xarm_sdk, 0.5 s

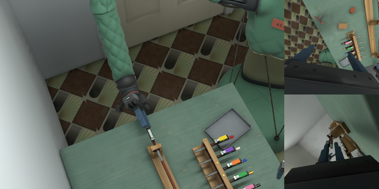R 622 -457 78, 79 62 0, -29 37 -89, 19. L 789 77 315, 0 0 -100, 0 -100 0, 110. Camera 1332 -171 1693, -45 -18 -87, -27 96 -6
right.set_servo_cartesian([622.3, -456.8, 78.3, -89.9, 27.7, -51.9])
right.set_gripper_position(149)
left.set_servo_cartesian([789.0, 77.5, 315.5, -179.9, 0.1, 0.0])
left.set_gripper_position(850)

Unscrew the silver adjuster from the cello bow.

right.set_servo_cartesian([622.5, -456.8, 78.6, -90.1, 4.5, -52.0])
right.set_gripper_position(48)
left.set_servo_cartesian([788.9, 77.4, 315.8, -179.9, 0.1, 0.0])
